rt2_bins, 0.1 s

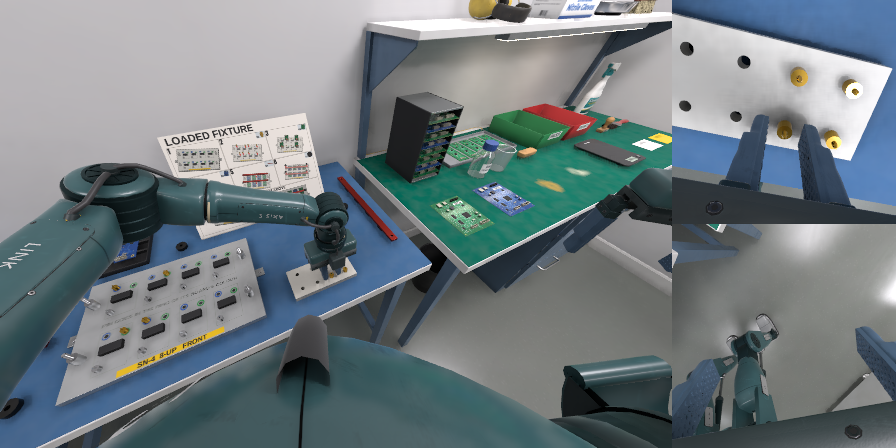R 266 -446 269, 0 0 -100, -39 -92 1, 110. L 423 -28 34, 0 0 -100, 34 -94 0, 26. Base. Camera 110 -8 533, 69 -7 -72, -10 -99 0

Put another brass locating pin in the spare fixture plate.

0 128 128 128 128 128 128 0 128 129 127 128 126 128 255 128 128 128
